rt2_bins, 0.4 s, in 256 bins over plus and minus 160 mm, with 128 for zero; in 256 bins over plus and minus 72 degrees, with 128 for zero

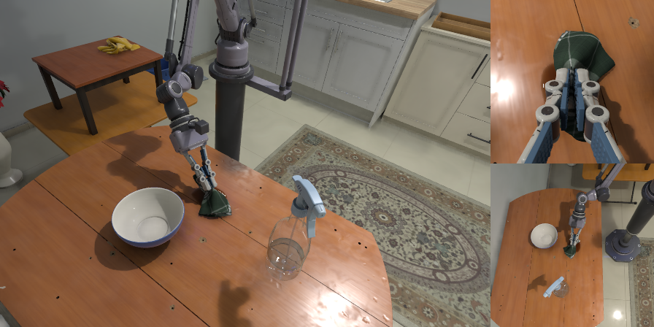R 449 289 839, 16 67 -73, 97 -23 0, 5. Camera 836 640 1377, -63 -40 -67, -60 80 8

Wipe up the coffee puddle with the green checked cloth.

0 128 127 127 128 128 128 249
